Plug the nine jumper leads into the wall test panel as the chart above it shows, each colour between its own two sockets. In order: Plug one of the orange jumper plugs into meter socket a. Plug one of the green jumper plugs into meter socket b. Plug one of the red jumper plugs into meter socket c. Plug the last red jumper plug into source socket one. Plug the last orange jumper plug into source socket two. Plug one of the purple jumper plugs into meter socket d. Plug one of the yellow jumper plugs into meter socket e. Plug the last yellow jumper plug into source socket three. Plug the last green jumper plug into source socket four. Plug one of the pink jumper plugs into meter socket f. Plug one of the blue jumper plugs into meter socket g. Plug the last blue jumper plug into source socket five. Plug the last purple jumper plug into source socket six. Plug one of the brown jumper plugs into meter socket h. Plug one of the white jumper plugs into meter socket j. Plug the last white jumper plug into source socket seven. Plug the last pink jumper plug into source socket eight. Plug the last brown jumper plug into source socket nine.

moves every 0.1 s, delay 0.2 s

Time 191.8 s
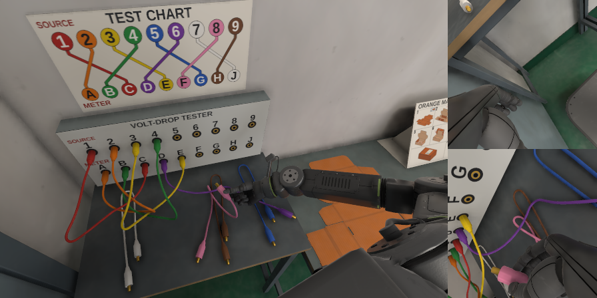C547 R498642338401493488490596528013t513527604i520552606m505553605r491536547l482535543e596588298 L440695220509594467537466414080t513510603i518411604m503410605r489410602l476412586e467606156 E474547

R468512544476529502500t502525490i498487495
R471513544481525502500
R476513541487517501500
R480513537
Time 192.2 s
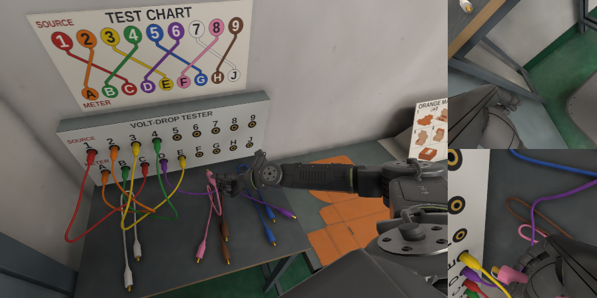C547 R488646352403493522493600503013t514526604i520552606m505552605r491536547l482535543e585588309 L440695220509594467537466414080t513510603i518411604m503410605r489410602l476412586e467606156 E474547

R488510526
R494506514
hold
hold
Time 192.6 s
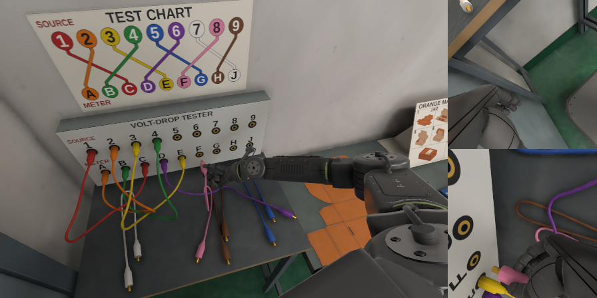C547 R482649363406494533492600495013t513526604i520552605m505552605r491536547l482535543e577592312 L440695220509594466537466414080t513510603i518411604m503410605r489410602l476412586e467606156 E474547

hold
hold
R499500503502498500500t501525489
R498500506504496501500
